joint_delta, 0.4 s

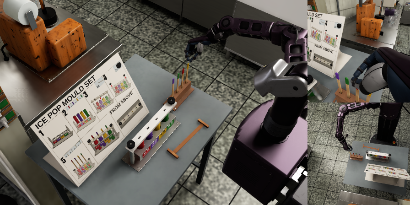R joints 83 69 -100 78 143 -44 -21, 521 -291 236, -15 60 -78, 97 25 0, 0, tips 14 33 102, 14 45 102, 5 37 61, -8 34 54, -18 33 49. Torso joints 758. Base. Camera -35 510 1220, 41 -44 -80, -72 -69 1

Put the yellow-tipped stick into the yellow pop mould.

R305473675325645426419509t499490502i499510503m500500501r500500501l500500500 B500500500
